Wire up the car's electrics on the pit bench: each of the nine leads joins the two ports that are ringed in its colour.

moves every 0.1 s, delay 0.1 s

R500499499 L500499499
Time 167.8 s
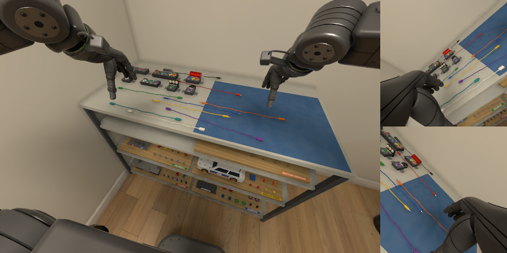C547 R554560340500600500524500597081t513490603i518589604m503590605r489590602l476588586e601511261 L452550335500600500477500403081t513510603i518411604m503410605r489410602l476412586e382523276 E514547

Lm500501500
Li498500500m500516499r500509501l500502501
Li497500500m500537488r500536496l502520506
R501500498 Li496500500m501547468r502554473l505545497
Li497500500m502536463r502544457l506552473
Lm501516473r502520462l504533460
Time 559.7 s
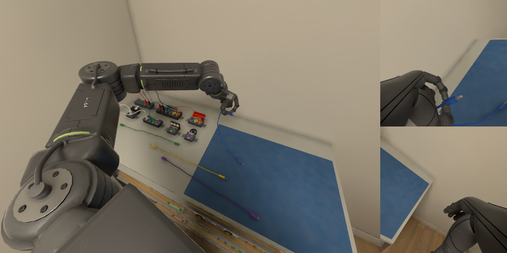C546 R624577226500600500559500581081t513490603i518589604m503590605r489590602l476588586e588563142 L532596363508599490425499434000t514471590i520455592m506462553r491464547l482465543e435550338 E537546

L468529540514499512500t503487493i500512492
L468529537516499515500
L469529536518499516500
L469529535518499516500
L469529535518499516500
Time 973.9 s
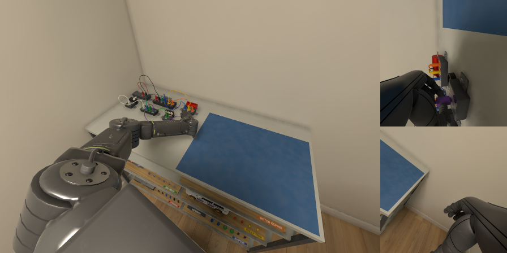C546 R624578226500600500559500581081t513490603i518589604m503590605r489590602l476588586e588563142 L483647406437564544452512413001t512469589i515449592m506463557r491465549l481465544e441590330 E537546

L499500498t503506501i500498499m500501504r500501504l500501504
Lt503506501i500497499m500500503
Lt502504501m500500503r500500502l500500501
Lt500501501i500499500
Lt499499500r500500502l501500501
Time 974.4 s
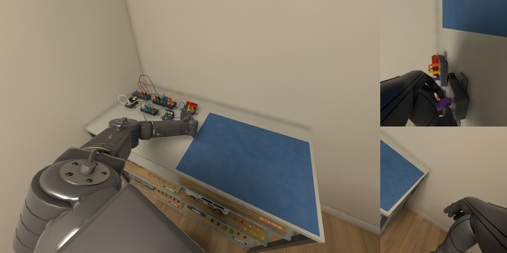C546 R624577225500600500559500581081t513490603i518589604m503590605r489590602l476588586e588564142 L483647406437564544452513413008t515476590i515446591m506464562r491465553l481466548e440590330 E537546

Li500501501
Lr500500501l500500501
hold
L499498499r500501501
L498495499
L497492499499500499500
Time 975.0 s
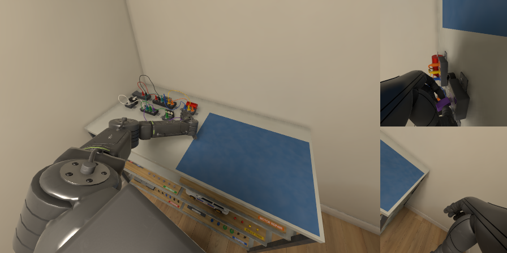C546 R624578225500600500559500581081t513490603i518589604m503590605r489590602l476588586e588564142 L483647406437564544452512413007t514474590i515447592m506464562r491466555l481466549e440590330 E537546

L497490499498500497500
L497489498497500495500
L497489498497501494500
L497491498
hold
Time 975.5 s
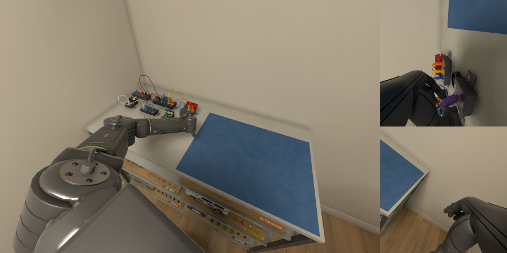C546 R624578225500600500559500581081t513490603i518589604m503590605r489590602l476588586e588564142 L482643405441569542452512413006t514474590i515447592m506464562r491466555l481466549e436587330 E537546

L499498499499500499500
L499499500
hold
hold
hold
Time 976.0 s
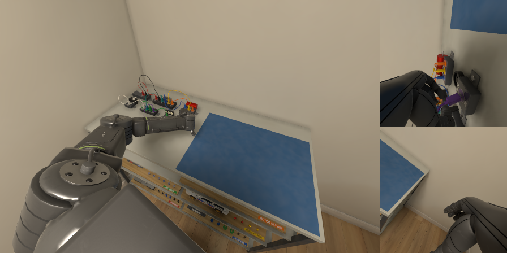C546 R624578225500600500559500581081t513490603i518589604m503590605r489590602l476588586e588564142 L482642405442570541452512413006t514474590i515447592m506464562r491466555l481466549e435587330 E537546

hold
L499500499
hold
L498500499
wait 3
L499500502
L498500503
L498500503
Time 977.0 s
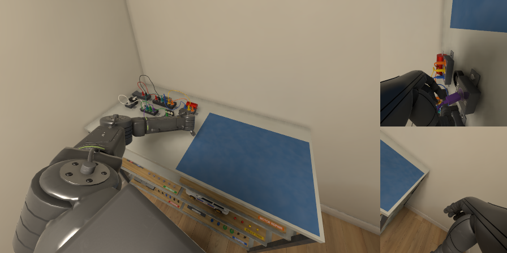C546 R624578226500600500559500581081t513490603i518589604m503590605r489590602l476588586e588564142 L481643406442570541452512413006t514474590i515447592m506464562r491466555l481466549e435587330 E537546

hold
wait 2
Lt500498500i500503499l501501501
Lt500496500i500506499
hold
Lt500497500i500505500
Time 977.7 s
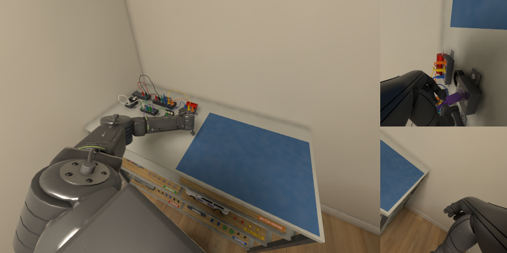C546 R624578225500600500559500581081t513490603i518589604m503590605r489590602l476588586e588564142 L481643406442570541452512413002t514472590i515451591m506464562r491466555l482467550e435587330 E537546

L500500499t500502500i500501500
Lt501497498i501504498m500500499r500500499l500500499
L500501500t501493496i501507495m500500497r500500497l500500498
L500501500t501490495i502509494l501500498
L500502500m500500497l501500498
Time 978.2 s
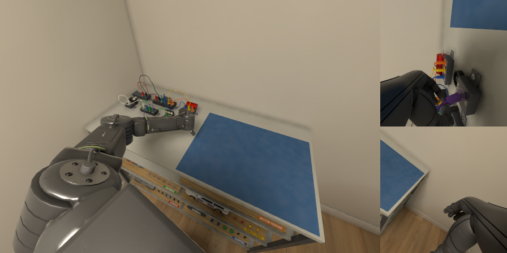C546 R624578226500600500559500581081t513490603i518589604m503590605r489590602l476588586e588564142 L481643406442570541452512413002t514472590i515452591m506464560r491467554l482467549e436587330 E537546

L500503500t502488495i502511494m500500497r500500498l501500498
Lr500500498
Lm500500497r500500498l500500498
hold
Lt503488494m500500497r500500498l500500498
